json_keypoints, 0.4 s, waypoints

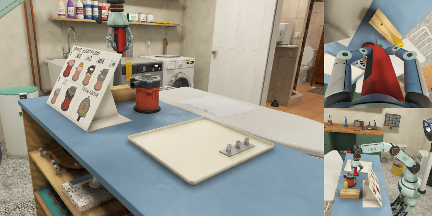R 637 133 270, 7 0 -100, 99 15 7, 40, tips 0 -25 145, 23 15 145, -28 12 146. Base. Camera -4 -854 358, 65 70 -31, 74 -67 4
{"arm": {"points": [628.5, 132.9, 389.5, 607.2, 128.6, 267.8, 666.0, 137.5, 271.8], "thumb": [0.0, -25.2, 144.7], "index": [22.7, 15.3, 145.3], "middle": [-28.4, 12.1, 145.7]}, "base": [0.0, 0.0, 0.000]}

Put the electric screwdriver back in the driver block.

{"arm": {"points": [628.1, 179.8, 346.9, 613.8, 180.5, 225.6, 658.9, 178.5, 228.7], "thumb": [0.0, 1.5, 130.2], "index": [-11.1, -4.4, 122.3], "middle": [9.4, -6.6, 122.1]}, "base": [-0.1, 0.3, 0.000]}
